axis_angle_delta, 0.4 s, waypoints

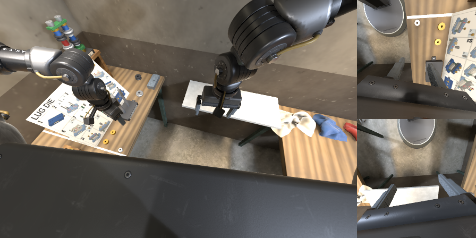R 375 -95 298, 0 0 -100, 0 100 0, 110. L 360 331 181, -1 0 -100, 42 91 -1, 58. Base. Camera 116 7 699, 48 6 -88, 12 -99 0

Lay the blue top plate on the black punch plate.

right position: 0.0 0.0 0.0; rotation: -0.93 -0.37 -0.01 0.1
left position: 0.0 0.0 0.0; rotation: -0.60 -0.70 -0.39 0.1
base: 5.1 0.6 13.3
